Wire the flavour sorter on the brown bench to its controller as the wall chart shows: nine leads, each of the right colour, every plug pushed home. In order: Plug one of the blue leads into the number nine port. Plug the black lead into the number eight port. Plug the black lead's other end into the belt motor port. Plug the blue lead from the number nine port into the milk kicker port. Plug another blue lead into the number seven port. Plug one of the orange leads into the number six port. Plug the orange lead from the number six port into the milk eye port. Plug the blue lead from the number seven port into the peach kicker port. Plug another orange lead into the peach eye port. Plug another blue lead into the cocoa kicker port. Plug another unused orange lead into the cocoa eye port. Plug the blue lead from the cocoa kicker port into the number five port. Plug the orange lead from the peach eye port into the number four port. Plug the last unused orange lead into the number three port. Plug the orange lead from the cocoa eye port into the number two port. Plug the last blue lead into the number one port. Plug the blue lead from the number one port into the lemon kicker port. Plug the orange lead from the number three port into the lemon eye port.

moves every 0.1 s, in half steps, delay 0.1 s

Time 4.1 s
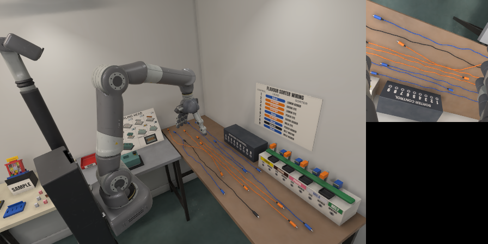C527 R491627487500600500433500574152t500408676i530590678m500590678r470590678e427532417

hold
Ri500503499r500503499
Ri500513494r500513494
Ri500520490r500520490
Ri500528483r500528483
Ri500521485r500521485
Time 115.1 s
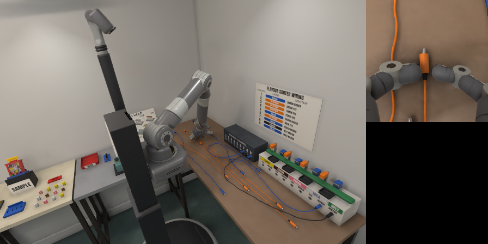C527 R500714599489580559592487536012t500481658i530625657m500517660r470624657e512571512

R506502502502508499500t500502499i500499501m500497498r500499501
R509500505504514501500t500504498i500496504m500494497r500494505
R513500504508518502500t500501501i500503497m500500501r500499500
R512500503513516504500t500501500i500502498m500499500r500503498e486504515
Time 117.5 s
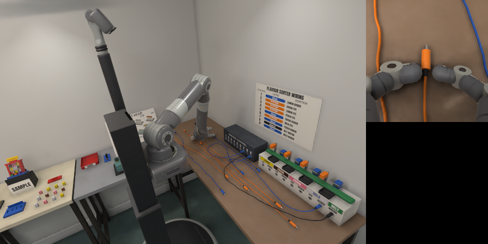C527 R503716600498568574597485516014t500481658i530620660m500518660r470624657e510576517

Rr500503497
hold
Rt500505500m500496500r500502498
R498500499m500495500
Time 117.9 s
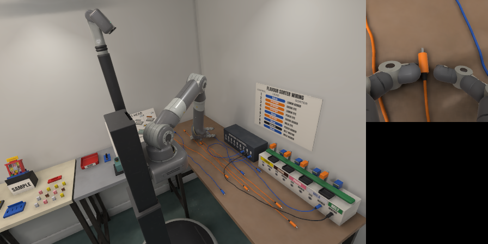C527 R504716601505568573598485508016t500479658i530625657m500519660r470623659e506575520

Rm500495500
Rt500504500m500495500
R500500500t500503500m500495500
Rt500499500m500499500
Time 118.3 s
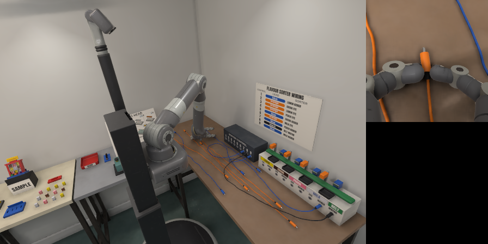C527 R503716601505568573598484508006t500484658i530625657m500514660r470622660e505575520

Rt500502498i500498501m500495497r500501499
Rt500504497i500494505m500491495r500497502
Rt500507496i500493506m500489494r500493505
Ri500492506r500492506
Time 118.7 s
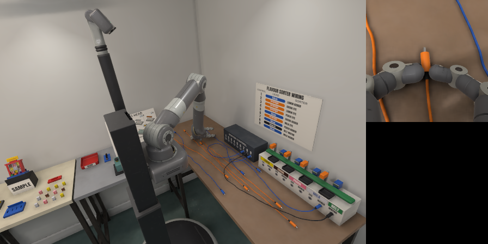C527 R503716601505568573598484508005t500484658i530622659m500513660r470620661e505575520

Ri500492506m500489494r500493506
Ri500492506r500494504
Ri500492505r500495504
R498504499i500492505r500494504
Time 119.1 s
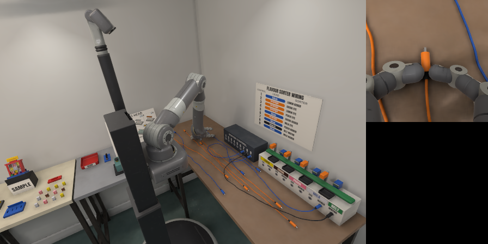C527 R504715601506568573598483508005t500484658i530613666m500512660r470614666e505575520

Ri500492505r500492505
Ri500492505
R496504499i500492504r500492505
hold
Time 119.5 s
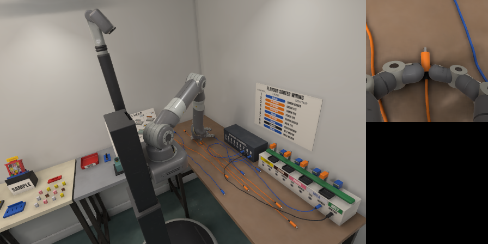C527 R504716601506568573598483508005t500484658i530603673m500512660r470613666e505575520

hold
R496494499i500497501r500492505
R496484501
R493480510i500498501r500492505
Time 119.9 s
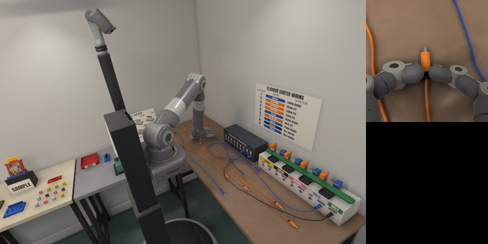C527 R504715601506568573598483508005t500484658i530597675m500512660r470611668e505574520

R489482524r500492504
R482484543
R474488557r500495503
R470488564r500495502
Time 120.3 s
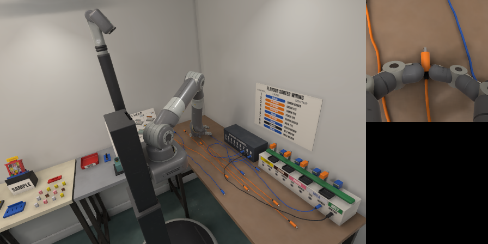C527 R501711606505568573598484508005t500484658i530595676m500512660r470600674e502572520

R468488564e454504531
R470488564
R474486557
R494480521
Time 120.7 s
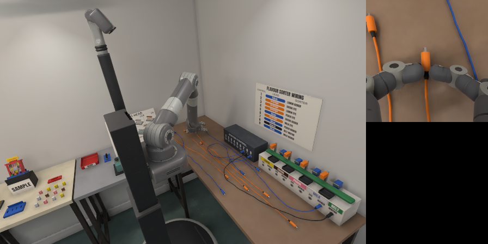C527 R494709621505568573598485508005t500484658i530595676m500512660r470595676e494573526

R517472482
R534468453
R542470439502502501500
R545474429504510499500
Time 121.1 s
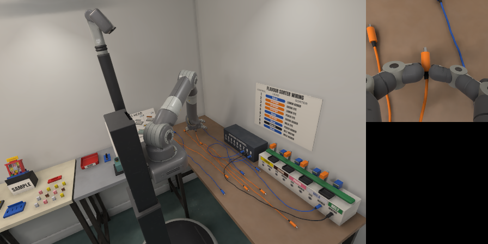C527 R497703619505568573598484508005t500484658i530595676m500512660r470595676e495568523

R549476420509518496500e508466473
R551480415510526493500e497472482
R553486413511532491500e497482489
R553490413509534490500e497490495
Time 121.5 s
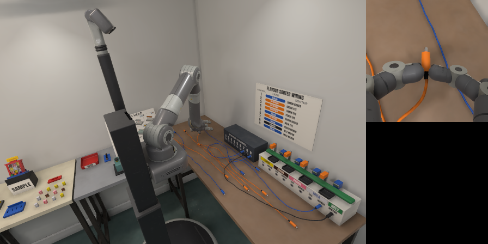C527 R507698602516564575598481494005t500484658i530595676m500512660r470595676e498561517

R553492413508536488500
R553494415506536487500
R553500413501536488500
R555502414499536489500
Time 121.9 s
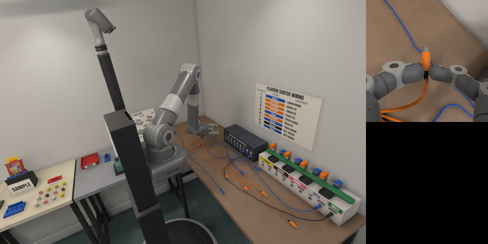C527 R520696583540557571592475468005t500484658i530595676m500512660r470595676e498559515

R552504417497536489500
R552506419494538490500e488508513
R549510422492538492500
R550512425491538493500
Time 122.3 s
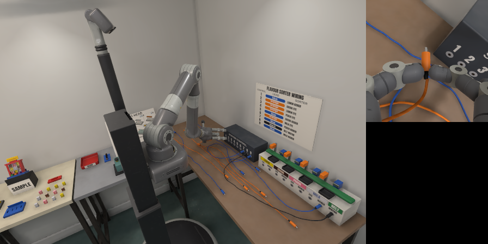C527 R532696564561555556578468446005t500484658i530595676m500512660r470595676e498560516

R550514425491538495500
R549516429488538497500
R546516432488536499500
R545518436489536501500
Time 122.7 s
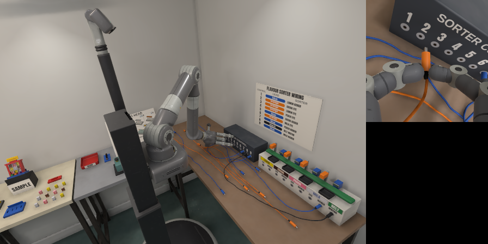C527 R543699547576556533560461430005t500484658i530595676m500512660r470595676e497562518

R544522438489536503500
R543522443489536503500
R539522449489534503500
R532522459490528506500
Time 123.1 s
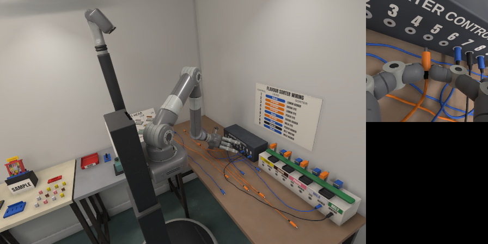C527 R553703533580559508540456420005t500484658i530595676m500512660r470595676e499564518

R527520470494522507500
R517512484497514503500
R505504495
hold
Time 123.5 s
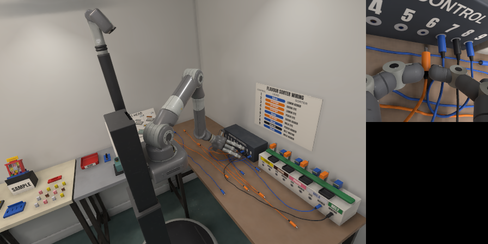C527 R559707526578562492528453416005t500484658i530595676m500512660r470595676e501567518

R500500500
hold
hold
R507500504501498498500
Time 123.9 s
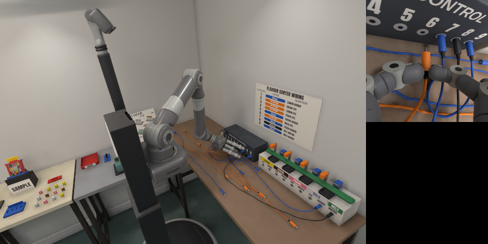C527 R559707526578562492528453416005t500484658i530595676m500512660r470595676e501567519

R516500511501496496500
R518500511
R516500511501496498500e509506496
R512500508e509506496
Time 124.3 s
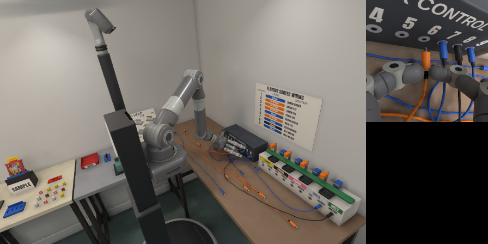C527 R561707528580560493528453416005t500484658i530595676m500512660r470595676e502568519

R509500505e507504496
R507500504
R508500502501500498500
R506500500505494489500
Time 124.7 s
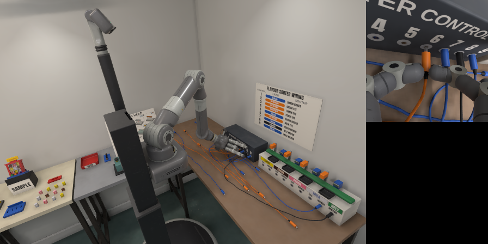C527 R564708529580560494529453417005t500484658i530595676m500512660r470595676e503569518

R503500497508486479500
R501502496509482476500
R501502496509482474500
R501502498509482474500
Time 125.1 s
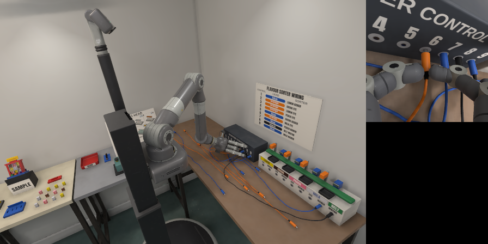C527 R564707529587550504531453417005t500484658i530595676m500512660r470595676e502575522

R502502499508484477500
R504502499506490485500
R506500502
R508498502
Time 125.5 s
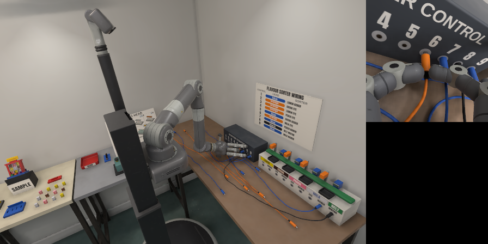C527 R564708529592535517533453418005t500484658i530595676m500512660r470595676e500585528

R508498502
R508500502
hold
hold
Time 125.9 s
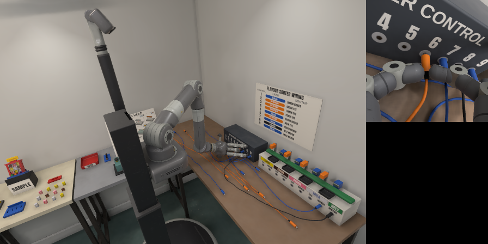C527 R565707529592534517533453418005t500484658i530595676m500513660r470595676e500585528

R506500502t500505497m500491495
R504500501t500502499m500497499
R502500501t500499500m500501500
R501500498t500498500m500502500
R495504495496504507500t500496500m500504500
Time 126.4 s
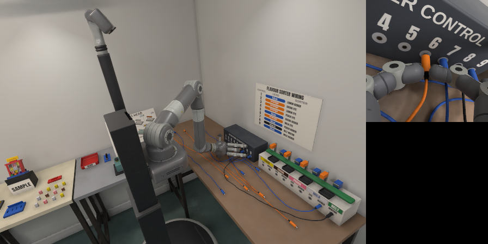C527 R565707529592534517532453418006t500484658i530595676m500513660r470595676e500585528

R492508492494508515500
R491506489493510517500t500498500i500509496m500503500r500508496
R489508489493510517500i500517491r500516491
R493504494495506511500i500519489r500517490
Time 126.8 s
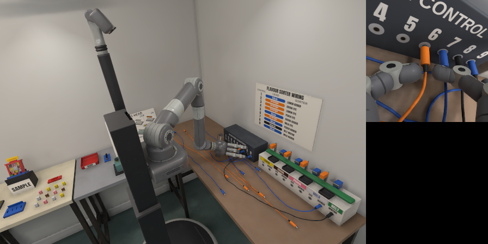C527 R563709527589543510532453418013t500481658i530600674m500517660r470599674e501581526

Ri500515490r500516490
R500500500i500512491r500512492
Rt500505500i500511491m500496500r500512491
Rm500495500
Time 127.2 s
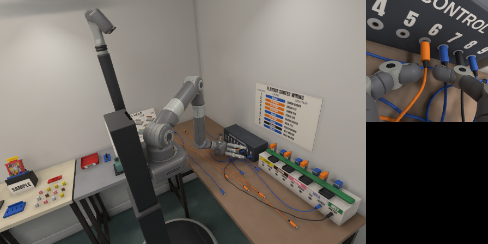C527 R562709527588547508532453418013t500480658i530619662m500517660r470619662e501578524

Rt500505500m500495500
Rt500504500m500495500
Rt500504500m500495500
Rt500504500m500495500
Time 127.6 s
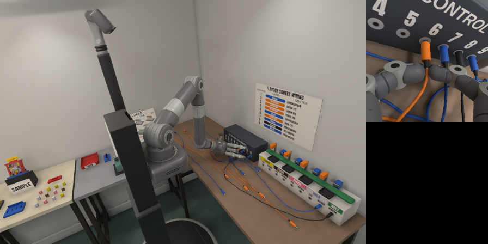C527 R562710527588547508532453418002t500486658i530625657m500511660r470625657e501578524

Rt500504500m500494500
R502500501t500501499m500498499
Rt500503498i500499501m500494497r500499501
Rt500505496i500495504m500491494r500495504
Rt500507496i500491508m500489494r500491508
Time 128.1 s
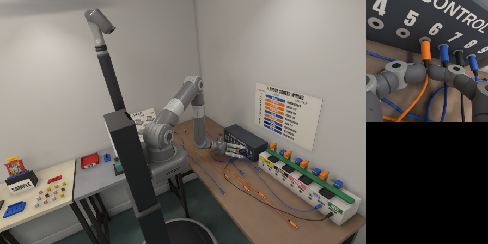C527 R562709527588547508532453418000t500487659i530625657m500510661r470625657e501578524

hold
Ri500492506r500492506
R504498501i500492506r500492506
R505496504i500492506r500492506
